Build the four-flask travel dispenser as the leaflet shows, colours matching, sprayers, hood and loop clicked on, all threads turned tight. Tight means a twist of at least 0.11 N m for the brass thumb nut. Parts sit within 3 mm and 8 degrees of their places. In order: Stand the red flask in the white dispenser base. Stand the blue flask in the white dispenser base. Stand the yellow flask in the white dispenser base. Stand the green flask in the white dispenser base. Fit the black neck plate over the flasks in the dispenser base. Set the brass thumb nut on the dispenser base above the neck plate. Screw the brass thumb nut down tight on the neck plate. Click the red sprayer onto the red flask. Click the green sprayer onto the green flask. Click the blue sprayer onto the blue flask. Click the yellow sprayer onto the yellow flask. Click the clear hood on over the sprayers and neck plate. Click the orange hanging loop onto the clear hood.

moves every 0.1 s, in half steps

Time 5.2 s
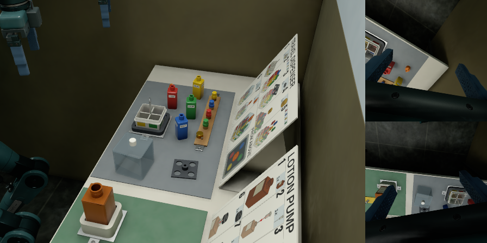C538 R410608445501600500489500599110e367570386 L441619533500600499488501599110e374579565

hold
B502498498
B507494494
B514488488
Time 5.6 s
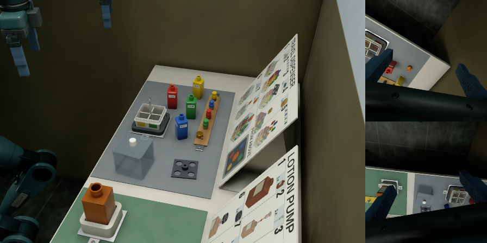C538 R412608442501600500490500599110e367570385 L444619531501600499489501599110e376579564

B522482481
B528477475
B533472470
B537468467
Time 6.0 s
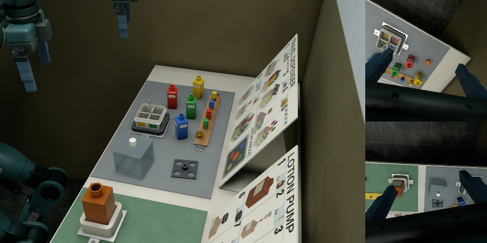C538 R422608426501600500497500600110e372570373 L461619511500600499497501600110e394579551

B541465464
B543463462
B543462461
B543462461
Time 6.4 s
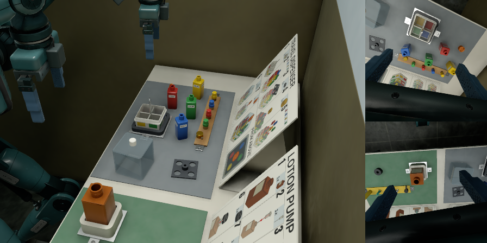C538 R435608399501600500509500600110e380570354 L483619480500600499509501600110e420579528

B542463461
B539466464
B535469468
B531473473
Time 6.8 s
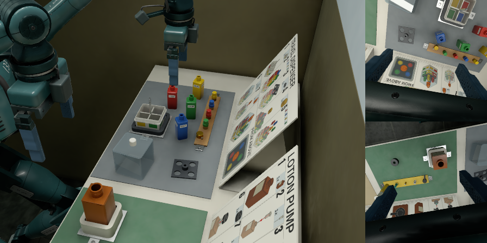C538 R444608374501600500519500598110e384570334 L500620450500600500519500598110e443579503

B526478477
B519484482
B512490488
B506496495
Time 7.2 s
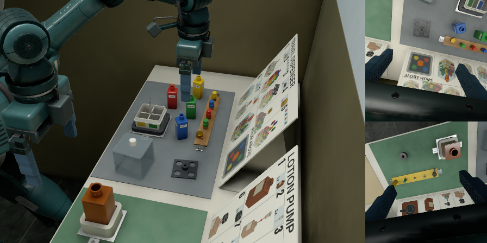C538 R446608363501600500524499597110e385570324 L506619436500600500523500597110e454579489

hold
hold
hold
hold
hold
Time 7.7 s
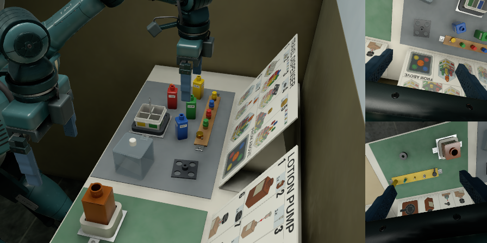C538 R447608363501600500524500597110e385570324 L506619436500600499523501597110e454579489

hold
L495512519500500500460
L492524543500498500460
L488536567500496500460
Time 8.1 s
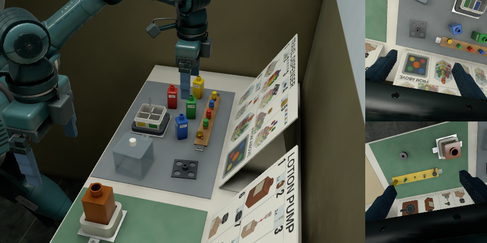C538 R447608363501600500524500597110e385570323 L505623442500600499522500597091e454579494

L485544582500496500460
L483548589500496500460e479512590
L482550591500496500460e481526589
L482550591501494502460e482540591
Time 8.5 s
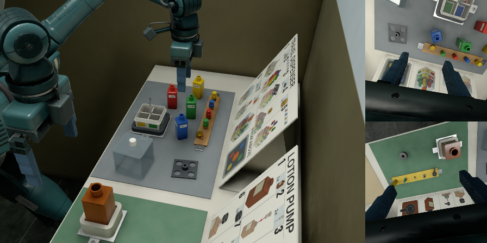C538 R447608363501600500524500597110e385570323 L501633461501600499519500598055e450583513

L482550591501494502468
L482550591500494500500
L482550591500494500500e472554578
L483550589501494502500
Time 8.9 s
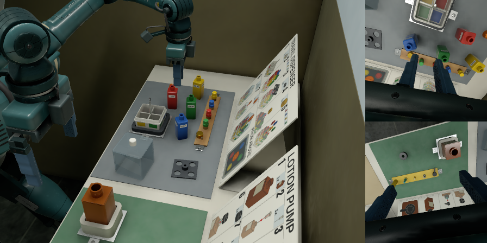C538 R447608363501600500524500597110e385570323 L498644480501600499515500599028e445593531

L483552592501494502500
L483550592
L484546587500496500500e461560556
L486540571e468554543
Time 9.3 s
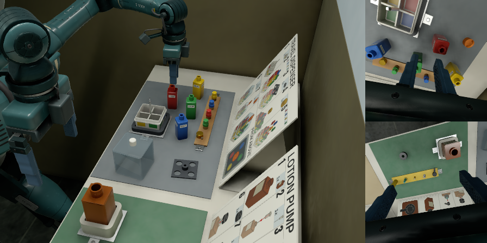C538 R447608363501600500524500597110e385570323 L494655499500600499511500599028e436605545

L490530553501498502500
L495516528
hold
hold
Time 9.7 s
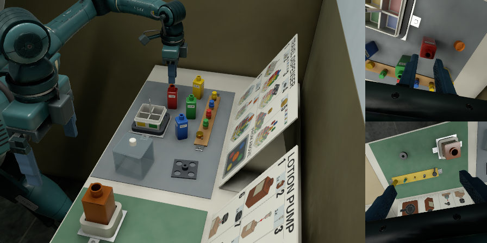C538 R447608363501600500524500597110e385570323 L493658505500600500511500599028e433610549

hold
L500522503
L499544506500498500500
L499548506
